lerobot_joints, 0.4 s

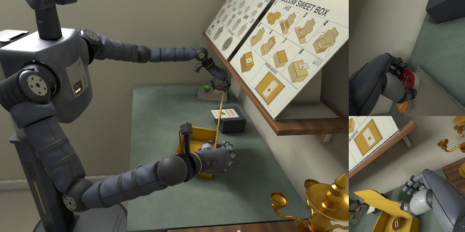R joints 31 21 6 93 73 -70 36, 627 -194 224, 7 95 -31, 100 -8 -1, 24, tips 15 27 125, 21 66 125, 4 66 125, -12 67 121, -28 69 109. L joints 54 52 -40 58 70 -52 -34, 677 515 72, 14 22 -97, -93 37 -5, 47, tips 16 -16 124, 21 -78 125, 4 -79 126, -13 -74 122, -27 -76 109. Torso joints 722. Base. Camera 546 -841 717, -7 85 -53, 99 11 4
{"right_j1.pos": 30.8, "right_j2.pos": 20.9, "right_j3.pos": 5.7, "right_j4.pos": 92.7, "right_j5.pos": 72.5, "right_j6.pos": -70.5, "right_j7.pos": 35.9, "right_grip.pos": 25, "right_thumb_x.pos": 14.8, "right_thumb_y.pos": 27.3, "right_thumb_z.pos": 124.6, "right_index_x.pos": 20.9, "right_index_y.pos": 65.9, "right_index_z.pos": 125.4, "right_middle_x.pos": 4.0, "right_middle_y.pos": 66.0, "right_middle_z.pos": 125.1, "right_ring_x.pos": -12.4, "right_ring_y.pos": 67.1, "right_ring_z.pos": 121.4, "right_little_x.pos": -28.0, "right_little_y.pos": 69.2, "right_little_z.pos": 109.3, "left_j1.pos": 53.6, "left_j2.pos": 52.4, "left_j3.pos": -40.5, "left_j4.pos": 57.6, "left_j5.pos": 69.5, "left_j6.pos": -52.2, "left_j7.pos": -34.0, "left_grip.pos": 49, "left_thumb_x.pos": 15.7, "left_thumb_y.pos": -16.5, "left_thumb_z.pos": 124.3, "left_index_x.pos": 20.7, "left_index_y.pos": -77.8, "left_index_z.pos": 125.5, "left_middle_x.pos": 3.9, "left_middle_y.pos": -79.4, "left_middle_z.pos": 125.6, "left_ring_x.pos": -12.9, "left_ring_y.pos": -74.2, "left_ring_z.pos": 121.9, "left_little_x.pos": -27.1, "left_little_y.pos": -75.8, "left_little_z.pos": 109.1, "t1.pos": 722.4, "forward.pos": 0.0, "left.pos": 0.0, "turn_left.pos": 0.0}

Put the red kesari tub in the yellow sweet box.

{"right_j1.pos": 30.8, "right_j2.pos": 20.8, "right_j3.pos": 5.7, "right_j4.pos": 92.6, "right_j5.pos": 72.5, "right_j6.pos": -70.4, "right_j7.pos": 35.8, "right_grip.pos": 25, "right_thumb_x.pos": 14.9, "right_thumb_y.pos": 27.1, "right_thumb_z.pos": 124.8, "right_index_x.pos": 20.9, "right_index_y.pos": 66.6, "right_index_z.pos": 125.8, "right_middle_x.pos": 4.0, "right_middle_y.pos": 66.2, "right_middle_z.pos": 125.2, "right_ring_x.pos": -12.5, "right_ring_y.pos": 66.7, "right_ring_z.pos": 121.4, "right_little_x.pos": -27.9, "right_little_y.pos": 69.7, "right_little_z.pos": 109.3, "left_j1.pos": 49.1, "left_j2.pos": 57.6, "left_j3.pos": -44.0, "left_j4.pos": 85.7, "left_j5.pos": 60.4, "left_j6.pos": -55.8, "left_j7.pos": -10.2, "left_grip.pos": 34, "left_thumb_x.pos": 14.7, "left_thumb_y.pos": -26.5, "left_thumb_z.pos": 123.3, "left_index_x.pos": 20.4, "left_index_y.pos": -72.6, "left_index_z.pos": 125.0, "left_middle_x.pos": 4.1, "left_middle_y.pos": -76.2, "left_middle_z.pos": 125.0, "left_ring_x.pos": -12.9, "left_ring_y.pos": -72.2, "left_ring_z.pos": 121.9, "left_little_x.pos": -27.2, "left_little_y.pos": -76.0, "left_little_z.pos": 109.1, "t1.pos": 723.2, "forward.pos": 0.0, "left.pos": 0.0, "turn_left.pos": 0.0}
